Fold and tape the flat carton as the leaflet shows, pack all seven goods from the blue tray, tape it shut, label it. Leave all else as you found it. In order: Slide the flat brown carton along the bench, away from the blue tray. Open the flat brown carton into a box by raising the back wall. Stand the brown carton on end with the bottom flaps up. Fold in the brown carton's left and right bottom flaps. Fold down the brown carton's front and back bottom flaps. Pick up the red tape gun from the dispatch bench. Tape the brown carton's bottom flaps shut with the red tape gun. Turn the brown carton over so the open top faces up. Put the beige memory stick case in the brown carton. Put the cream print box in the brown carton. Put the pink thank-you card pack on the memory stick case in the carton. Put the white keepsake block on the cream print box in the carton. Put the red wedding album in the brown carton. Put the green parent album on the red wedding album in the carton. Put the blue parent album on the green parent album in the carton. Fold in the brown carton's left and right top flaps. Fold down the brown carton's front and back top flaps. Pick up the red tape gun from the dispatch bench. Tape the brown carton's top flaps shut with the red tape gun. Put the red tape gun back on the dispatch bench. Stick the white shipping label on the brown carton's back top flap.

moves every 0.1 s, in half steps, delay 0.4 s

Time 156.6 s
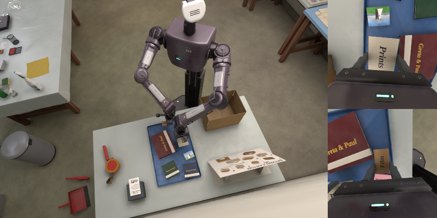C563 R471848394485599497483500599040e436740438 L499848359503599485402500479079e555734380

R516420492500450500500 L525422530502524499500
R520420491500450500500 L522420528502524499500
R523422492502450499500 L522420528500526500500
R521422493502450499500 L520420529500526500500
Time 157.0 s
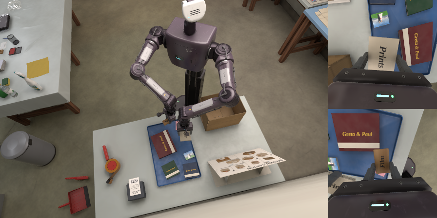C563 R474830391487599492449500586040e432726437 L505830364500599484400500497079e566720378

R521420493500450500500 L520420527500524500500
R519426494500454500500e504448507 L517426526499522498500e532462514
R512456498500472500500 L510456516499514498500e513476508
R504484501 L503486508e501492502
